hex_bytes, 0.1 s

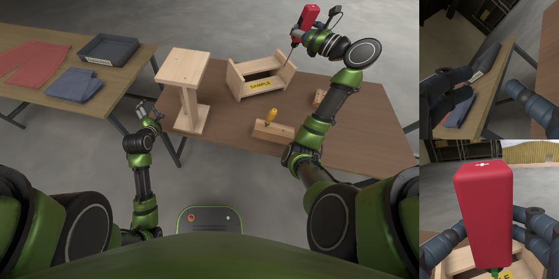R 342 279 629, -2 14 99, 100 2 2, 35, tips 0 -26 144, 12 26 146, -12 26 146. L -280 530 476, -31 1 95, 55 82 17, 34, tips 0 26 145, 12 -25 147, -12 -24 146. Base. Head 0 60. Camera 700, 0 87 49, 100 0 0

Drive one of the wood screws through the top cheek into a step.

8A270D7EC8818067EED7380080080080080080080080080084281A80084A84C8D3BB0800800800800800800800800800800800800800800
